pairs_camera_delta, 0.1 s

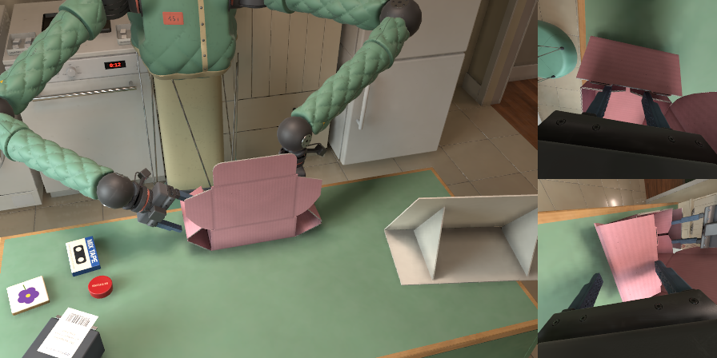R -217 97 1433, 76 33 55, 60 -69 -41, 91. L 57 44 1486, -4 76 65, 21 64 -74, 53. Base. Camera 1092, 3 -75 -66

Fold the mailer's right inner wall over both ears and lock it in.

R: position x=+20 y=-6 z=+1 rotation rx=-0.7 ry=-1.0 rz=+1.1 grip=-1 | L: position x=+1 y=+6 z=+6 rotation rx=+0.2 ry=+0.0 rz=+0.0 grip=+1 | base forward=+0 left=+0 turn_left=+0.0
